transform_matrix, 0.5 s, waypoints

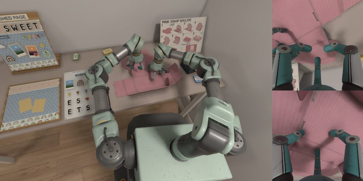R 594 -76 17, 0 1 -100, -18 98 1, 77, tips 0 -48 146, 41 23 146, -39 22 146. L 620 62 93, 16 -8 -98, -16 98 -11, 36, tips 0 26 132, 22 -13 132, -22 -13 132. Base. Camera -26 175 822, 52 -11 -85, -10 -99 7
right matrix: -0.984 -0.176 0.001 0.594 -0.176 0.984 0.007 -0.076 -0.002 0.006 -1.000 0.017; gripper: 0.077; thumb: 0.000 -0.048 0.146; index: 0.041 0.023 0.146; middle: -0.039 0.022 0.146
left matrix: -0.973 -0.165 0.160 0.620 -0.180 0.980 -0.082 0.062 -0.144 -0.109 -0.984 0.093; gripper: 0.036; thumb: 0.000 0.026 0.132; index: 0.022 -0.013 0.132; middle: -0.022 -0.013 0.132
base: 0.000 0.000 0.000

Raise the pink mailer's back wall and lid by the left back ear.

right matrix: -0.984 -0.176 0.001 0.593 -0.176 0.984 -0.007 -0.077 0.000 -0.008 -1.000 0.001; gripper: 0.067; thumb: 0.000 -0.043 0.146; index: 0.035 0.020 0.146; middle: -0.036 0.021 0.146
left matrix: -0.944 -0.179 0.276 0.628 -0.172 0.984 0.048 0.092 -0.280 -0.002 -0.960 0.084; index: 0.023 -0.013 0.132; middle: -0.023 -0.013 0.132
base: 0.000 0.000 -0.001
